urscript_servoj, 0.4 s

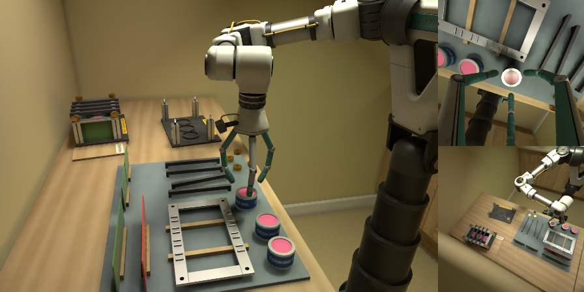R joints 73 40 -81 112 -104 93 -6, 416 -84 78, 0 0 -100, -24 -97 0, 67, tips 0 -40 199, 35 20 199, -34 20 199. Torso joints 423. Base. Camera 683 558 521, -26 -86 -44, -96 28 1
servoj([1.2702, 0.7030, -1.4103, 1.9505, -1.8133, 1.6179, -0.1037])
rq_move(158)
set_thumb([0.000, -0.040, 0.199])
set_index([0.035, 0.020, 0.199])
set_middle([-0.034, 0.020, 0.199])
set_torso([0.423])
set_base([0.000, 0.000, 0.0000])

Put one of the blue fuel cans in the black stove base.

servoj([1.2340, 0.7036, -1.4319, 1.9337, -1.8554, 1.5812, -0.1163])
rq_move(157)
set_index([0.034, 0.019, 0.199])
set_middle([-0.033, 0.019, 0.199])
set_base([0.000, 0.000, -0.0002])
